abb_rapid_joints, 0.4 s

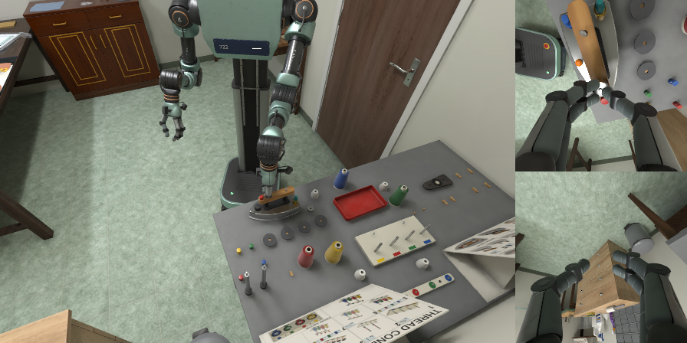R joints -15 8 138 0 -100 -64, 389 -278 189, 39 -11 -91, 36 93 5, 32, tips 0 -25 145, 12 24 147, -12 24 147. L joints 40 -9 61 -7 -101 -166, 610 162 147, 0 0 -100, 99 17 0, 2, tips 0 10 145, 12 -10 147, -12 -9 146. Torso joints 824. Base. Camera 1189 199 942, -65 -8 -76, -12 99 0
T_ROB_R: MoveAbsJ [-15.1,8.2,138.0,0.3,-99.9,-64.1], vmax, fine, tool0;
T_ROB_R: g_MoveTo 32.2;
T_ROB_R: Set_thumb [0.0,-25.2,145.1];
T_ROB_R: Set_index [11.5,24.0,146.6];
T_ROB_R: Set_middle [-11.5,24.0,146.6];
T_ROB_L: MoveAbsJ [39.8,-8.6,61.3,-6.7,-101.4,-166.1], vmax, fine, tool0;
T_ROB_L: g_MoveTo 2.3;
T_ROB_L: Set_thumb [0.0,9.7,145.4];
T_ROB_L: Set_index [11.5,-9.9,146.8];
T_ROB_L: Set_middle [-11.5,-9.4,146.4];
Set_torso [824.1];
Set_base [0.0,0.0,0.0];

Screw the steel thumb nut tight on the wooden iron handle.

T_ROB_R: MoveAbsJ [-14.9,8.1,137.9,0.3,-100.0,-64.2], vmax, fine, tool0;
T_ROB_R: g_MoveTo 32.3;
T_ROB_R: Set_thumb [0.0,-25.5,145.2];
T_ROB_R: Set_index [11.5,24.4,146.7];
T_ROB_R: Set_middle [-11.5,24.4,146.7];
T_ROB_L: MoveAbsJ [39.5,-8.6,61.6,-6.8,-101.5,-167.0], vmax, fine, tool0;
T_ROB_L: g_MoveTo 6.3;
T_ROB_L: Set_thumb [0.0,13.5,147.1];
T_ROB_L: Set_index [11.5,-10.5,147.2];
T_ROB_L: Set_middle [-11.5,-10.0,147.0];
Set_base [0.0,-0.1,0.0];
